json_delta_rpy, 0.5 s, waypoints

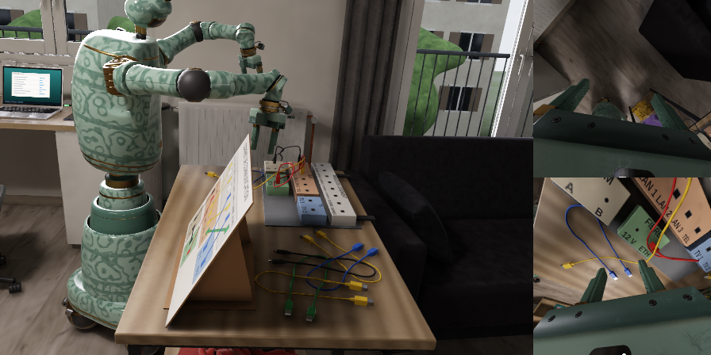R 534 -290 132, -12 -17 -98, 81 -59 0, 56. L 503 344 237, 20 15 -97, 57 -82 -1, 110. Base. Camera 477 -1718 582, 5 93 -36, 100 -3 6

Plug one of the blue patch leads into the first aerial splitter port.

{"right": {"position": {"x": -60.3, "y": -76.4, "z": -44.0}, "rotation": {"roll": -25.5, "pitch": 18.1, "yaw": 9.2}}, "left": {"position": {"x": 0.0, "y": 0.1, "z": -0.1}}, "base": {"forward": 0.1, "left": 0.1, "turn_left": 0.0}}
